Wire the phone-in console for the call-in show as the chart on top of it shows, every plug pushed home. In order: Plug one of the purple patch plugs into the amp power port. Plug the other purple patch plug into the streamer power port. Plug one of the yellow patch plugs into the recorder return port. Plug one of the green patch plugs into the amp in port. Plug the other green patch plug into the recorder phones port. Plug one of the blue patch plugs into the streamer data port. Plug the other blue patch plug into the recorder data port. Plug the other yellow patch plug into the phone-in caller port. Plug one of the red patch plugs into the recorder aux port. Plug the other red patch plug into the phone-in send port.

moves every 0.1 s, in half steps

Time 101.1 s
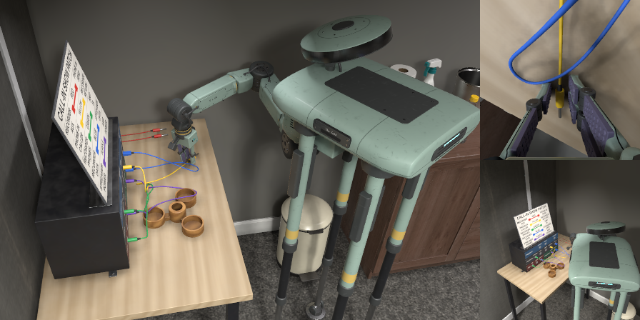C539 R455782605508599513417499555023e523714650

hold
hold
hold
hold
hold
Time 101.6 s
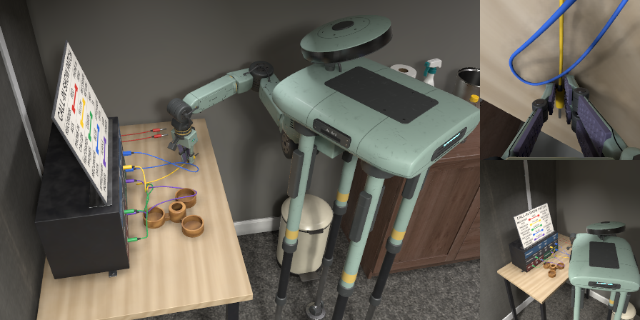C539 R455782605508599513417499555013e523714650

hold
hold
hold
R500476496
R497448493499494498500
R488416492500472500500
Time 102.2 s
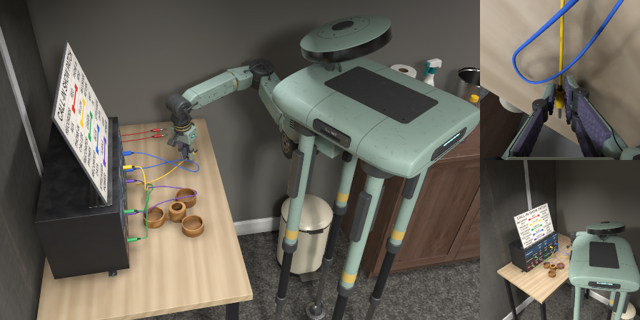C539 R454775604508599513414500552013e523712649

R482400492500448500500
R478398494500428500500
R478408494501420497500
R475412493502414499500
R472418490500412500500e488492492
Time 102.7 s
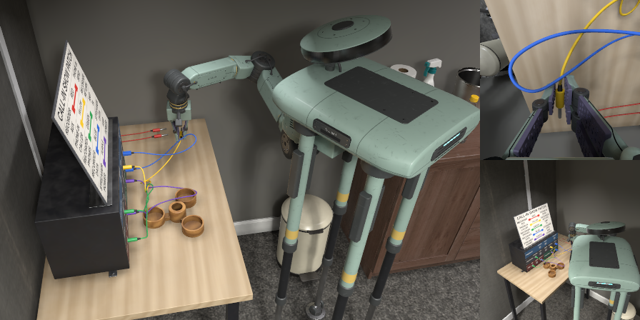C539 R448749602497599516401500485013e522703646

R467432483500414500500e481496490
R463442476500414500500e482474481
R457456468500416500500e477472479
R453462463500416500500
R448468461500414500500
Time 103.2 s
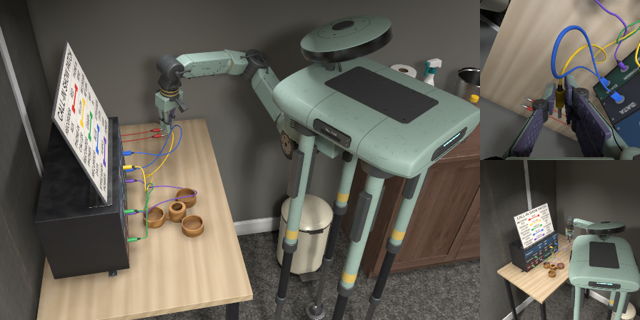C539 R437735594488599509441500419013e515699642

R447470459500414500500
R450472460501416502500
R451474459501418502500
R451488464500428500500
R453504469500442500500
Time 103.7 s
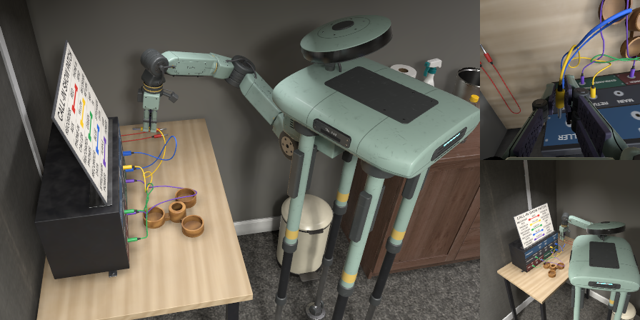C539 R424730584485599499510500400013e502702635

R460526480499464503500
R467538487499486503500
R481528495501496502500
R493510499
hold
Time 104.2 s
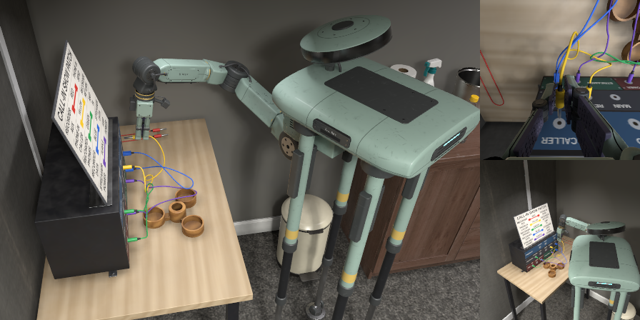C539 R418736581484599497521500402013e497706632

hold
hold
R490500497
R481498497
R481500495
